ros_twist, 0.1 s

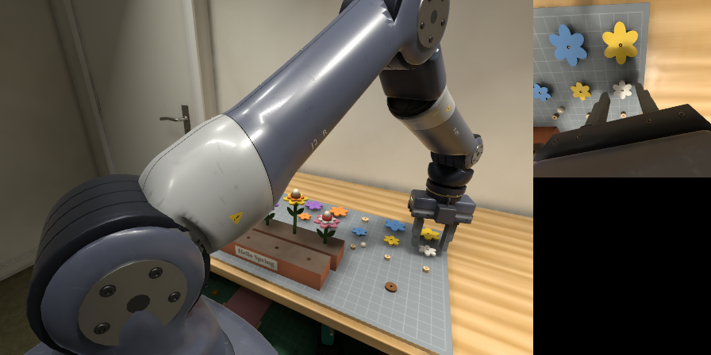R 584 -260 41, 0 0 -100, 25 -97 0, 48. Base. Camera -31 -192 421, 79 47 -39, 50 -86 -1

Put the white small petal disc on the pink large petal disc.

twist: {linear: {x: 0.002, y: 0.001, z: -0.040}, angular: {x: 0.00, y: 0.00, z: 0.00}}
gripper: {position: 0.048}
cmd_vel: {linear: {x: 0.000, y: 0.000}, angular: {z: 0.00}}
